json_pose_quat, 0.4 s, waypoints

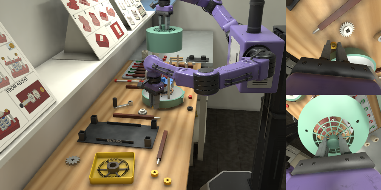R 471 -356 319, 0 0 -100, 79 -62 0, 35. L 519 136 44, 0 0 -100, 61 -79 0, 21. Base. Camera 467 1473 704, 7 -91 -41, -100 -6 -3
{"right": {"position": [0.471, -0.356, 0.319], "rotation": [0.001, 0.899, 0.437, 0.000], "gripper": 0.035}, "left": {"position": [0.519, 0.136, 0.044], "rotation": [0.002, 0.946, 0.324, 0.001], "gripper": 0.021}, "base": [0.000, 0.000, 0.000]}

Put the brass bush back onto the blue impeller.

{"right": {"position": [0.470, -0.356, 0.320], "gripper": 0.025}, "left": {"position": [0.496, 0.050, 0.168], "rotation": [-0.002, 0.914, 0.406, -0.002], "gripper": 0.000}}
